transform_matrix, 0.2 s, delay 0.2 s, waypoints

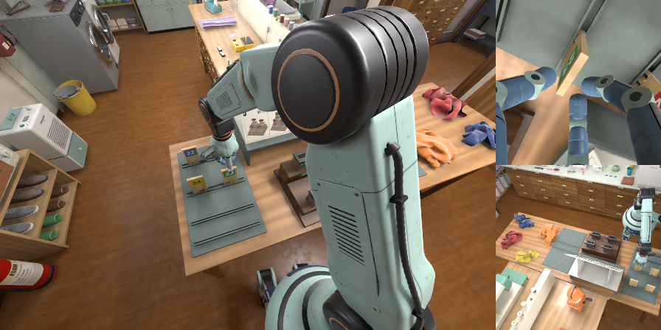R 438 223 153, 0 -1 -100, 98 18 0, 21, tips 0 -32 147, 10 6 147, -10 6 147. Base. Camera 43 200 715, 55 -8 -83, -14 -99 0
matrix: -0.182 0.983 -0.002 0.438 0.983 0.182 -0.007 0.223 -0.006 -0.003 -1.000 0.153; gripper: 0.021; thumb: 0.000 -0.032 0.147; index: 0.010 0.006 0.147; middle: -0.010 0.006 0.147
base: 0.000 0.000 0.000

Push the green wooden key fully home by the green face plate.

matrix: -0.182 0.983 -0.002 0.439 0.983 0.182 -0.007 0.223 -0.006 -0.003 -1.000 0.129; gripper: 0.022; thumb: 0.000 -0.033 0.147; middle: -0.011 0.006 0.147
